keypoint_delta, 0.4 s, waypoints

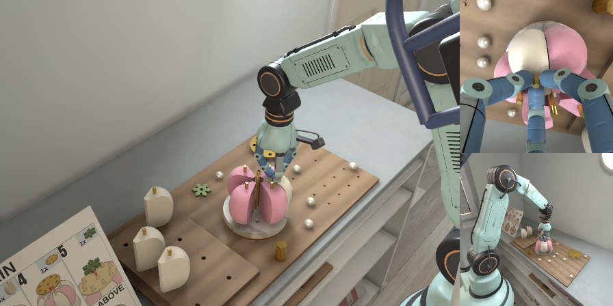R 121 818 890, 2 100 -2, -83 1 -56, 7, tips 0 -13 146, 11 6 146, -8 5 147. Base. Camera 970, 1 65 76, 100 -2 0

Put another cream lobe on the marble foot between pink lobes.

R465466494517499511482499491t500490500i508505500m489507500
